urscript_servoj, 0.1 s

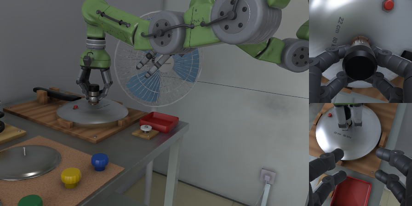R joints -29 -50 76 93 146 94 -110, 463 -14 164, 60 22 -77, 35 -94 0, 44, tips 18 -30 147, 18 29 147, -18 29 147, -18 -30 146. L joints -15 23 40 39 135 128 -11, 602 62 64, 0 0 -100, 94 35 0, 19, tips 18 17 146, 18 -18 146, -18 -5 140, -18 5 140. Torso joints 755. Base. Camera 38 738 321, 44 -85 -30, -88 -48 8
servoj([-0.5116, -0.8707, 1.3180, 1.6184, 2.5439, 1.6435, -1.9234]) # right
rq_move(167) # right
set_thumb([0.018, -0.030, 0.147]) # right
set_index([0.018, 0.029, 0.147]) # right
set_middle([-0.018, 0.029, 0.147]) # right
set_ring([-0.018, -0.030, 0.146]) # right
servoj([-0.2545, 0.4024, 0.6939, 0.6807, 2.3480, 2.2272, -0.1856]) # left
rq_move(217) # left
set_thumb([0.018, 0.017, 0.146]) # left
set_index([0.018, -0.018, 0.146]) # left
set_middle([-0.018, -0.005, 0.140]) # left
set_ring([-0.018, 0.005, 0.140]) # left
set_torso([0.755])
set_base([0.000, 0.000, 0.0000])

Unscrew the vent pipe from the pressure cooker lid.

servoj([-0.5122, -0.8719, 1.3177, 1.6199, 2.5439, 1.6430, -1.9228]) # right
rq_move(165) # right
set_index([0.018, 0.030, 0.147]) # right
set_middle([-0.018, 0.030, 0.147]) # right
set_ring([-0.018, -0.030, 0.147]) # right
servoj([-0.2430, 0.4412, 0.6074, 0.7493, 2.3304, 2.2505, 0.3022]) # left
rq_move(246) # left
set_thumb([0.018, -0.015, 0.127]) # left
set_index([0.018, 0.027, 0.114]) # left
set_middle([-0.018, 0.025, 0.118]) # left
set_ring([-0.018, -0.025, 0.118]) # left
set_base([0.000, 0.000, -0.0001])
